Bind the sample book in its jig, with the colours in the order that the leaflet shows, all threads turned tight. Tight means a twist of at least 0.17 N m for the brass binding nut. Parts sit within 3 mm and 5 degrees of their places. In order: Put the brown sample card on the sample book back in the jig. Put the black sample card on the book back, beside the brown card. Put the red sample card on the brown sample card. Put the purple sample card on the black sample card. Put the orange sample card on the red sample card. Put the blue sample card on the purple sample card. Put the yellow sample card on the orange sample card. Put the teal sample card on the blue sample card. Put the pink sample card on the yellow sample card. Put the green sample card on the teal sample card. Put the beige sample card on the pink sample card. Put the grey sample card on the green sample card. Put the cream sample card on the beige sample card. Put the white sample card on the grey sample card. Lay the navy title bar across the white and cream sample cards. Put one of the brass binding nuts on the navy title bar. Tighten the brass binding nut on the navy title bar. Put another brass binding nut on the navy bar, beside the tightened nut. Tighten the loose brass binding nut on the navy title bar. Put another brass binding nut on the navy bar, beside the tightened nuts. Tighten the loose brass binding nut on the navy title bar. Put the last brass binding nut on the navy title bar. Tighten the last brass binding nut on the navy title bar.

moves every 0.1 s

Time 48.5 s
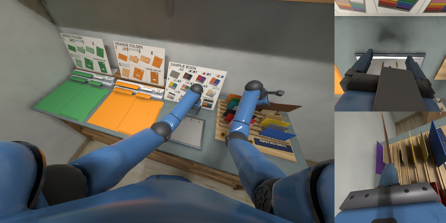C554 R662639363579561504480532407001e582632293 L544671371503600508588502453094e493618303

R471480494518489491500
R467484495517487493500
R462487495516485495500
R458490495516483496500
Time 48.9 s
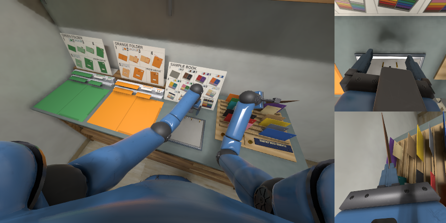C554 R648632361581547535503557418001e572645277 L544671371503600508588502453094e493618304

R455493494515483497500
R451496493514482499500
R448500492513481500500
R447503490512481501500
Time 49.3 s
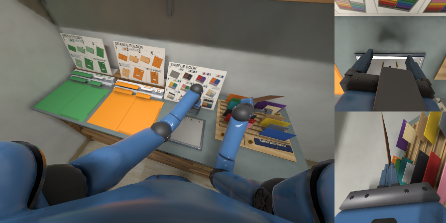C554 R629630358570536561522571433001e562653257 L544671371503600508588502453094e493618304

R446505488511482503500
R446508485509482504500
R447510483508483504500
R449511481507484505500
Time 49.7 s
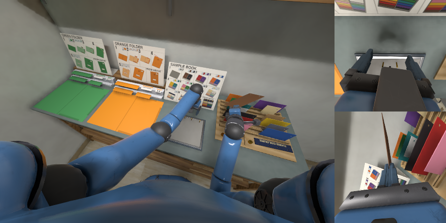C554 R603633351547527584535582455001e553655234 L544671371503600508588502453094e493618304

R450512478506485507500
R452513475504486508500
R453515472503486508500
R455516469502487508500
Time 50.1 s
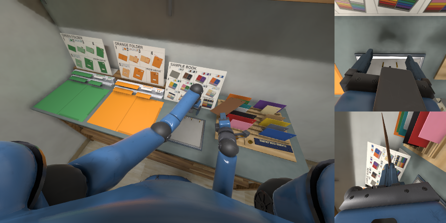C554 R584638342527525593535588467001e548650212 L544671371503600508588502453094e493618304

R457516467501488509500
R459517465500489509500
R461518463499489509500
R463518461497490510500
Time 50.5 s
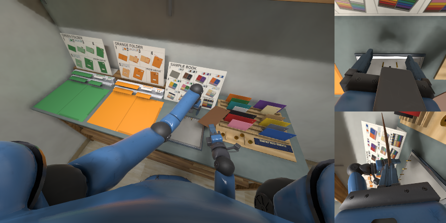C554 R565645327507526596528592473001e546640190 L544671371503600508588502453094e493618304

R464519461496490511500
R462520461495488511500
R459518472496486512500
R456514490499484514500
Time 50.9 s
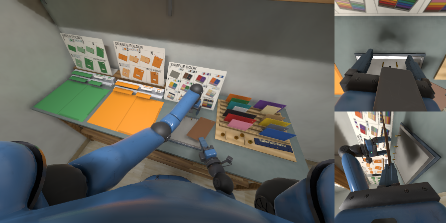C554 R547653310483531594516595472001e550628175 L544671371503600508588502453094e493618304

R456511509501483516500
R457510526502484516500
R463511531502486514500
R474513526502490511500
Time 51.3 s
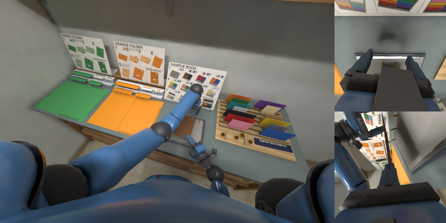C554 R530657316459523588502597476001e556638187 L544671371503600508588502453094e493618304

R484513519501494508500
R490510512500496505500
R495505506500497503500
R498502502
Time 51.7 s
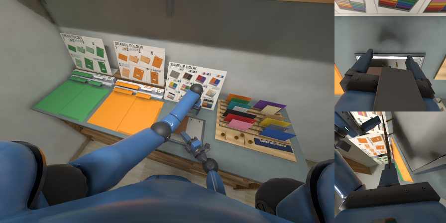C554 R524662324449516584493597477001e556643195 L544671371503600508588502453094e493618304

hold
hold
R500500500
R500501501
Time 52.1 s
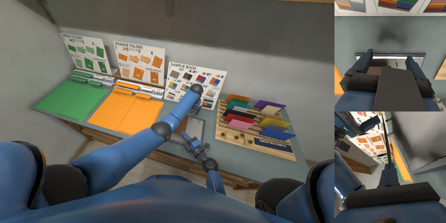C554 R524662324448516584493597477001e556644195 L544671371503600508588502453094e493618304

R499502503
R499504503500501500500
R499507502
R499509501
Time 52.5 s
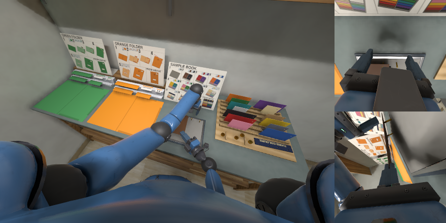C554 R523664325449516584492597477001e557644196 L544671371503600508588502453094e493618304

R500510500
R500509500
R500509500
R500507500
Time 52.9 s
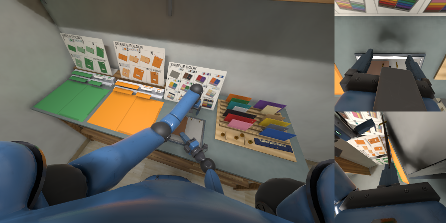C554 R523669326449516584492597477001e557645197 L544671371503600508588502453094e493618304

hold
hold
hold
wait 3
R499499499
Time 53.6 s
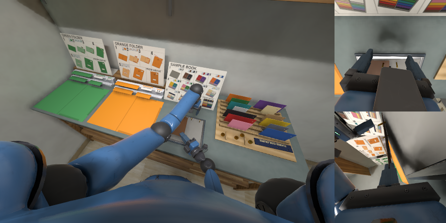C554 R523669326449516584492597477001e557645197 L544671371503600508588502453094e493618304

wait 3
R500500500500500500521
hold
hold
R500499500
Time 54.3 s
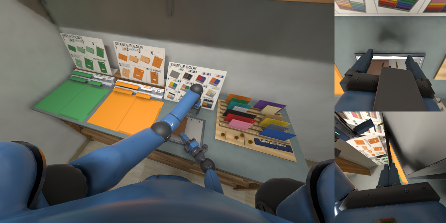C554 R523669325449516584492597477005e558645197 L544671371503600508588502453094e493618304

hold
hold
R499502498498499496500
R497507495495498489500
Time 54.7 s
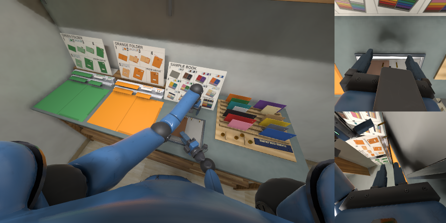C554 R523669325449517584493597476022e558645197 L544671371503600508588502453094e493618304

R497510493493497485500
R498511493492497485500
R498509489493498487500
R498504483496498490500
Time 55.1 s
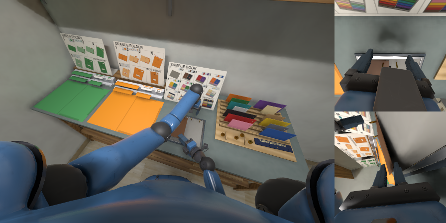C554 R522674322452538579517592466022e561644196 L544671371503600508588502453094e493618304

R502499486495499495500
R509495499492501499500
R515493513489503500500
R519494523485505500500
